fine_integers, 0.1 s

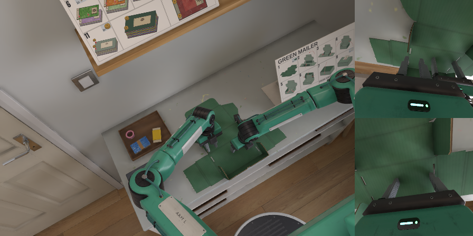R 539 -65 16, 13 0 -99, 3 -100 0, 84. L 579 69 87, -25 0 -97, 3 -100 0, 28. Base. Camera 181 282 1186, 48 -12 -87, -47 -87 -14
53898,-6502,1583,-31323,-409,-2105,8359,57886,6905,8651,-31170,-463,3894,2843,0,0,0

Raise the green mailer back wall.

53889,-6612,517,-31303,-397,-2113,8356,62229,7967,8117,-30810,-472,5978,3343,-3,-8,-2
